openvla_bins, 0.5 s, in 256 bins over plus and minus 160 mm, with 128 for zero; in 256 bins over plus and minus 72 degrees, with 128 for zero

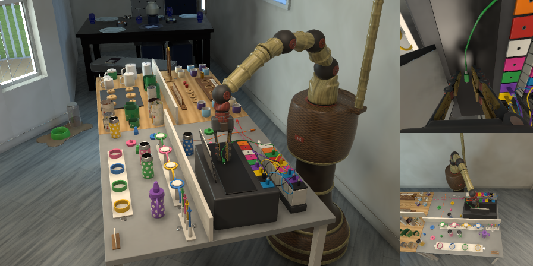R 104 101 1757, 4 96 28, 99 -7 10, 28. Base. Camera 1102, -1 -88 -47

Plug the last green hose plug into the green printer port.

128 129 129 128 128 128 55 128 128 128
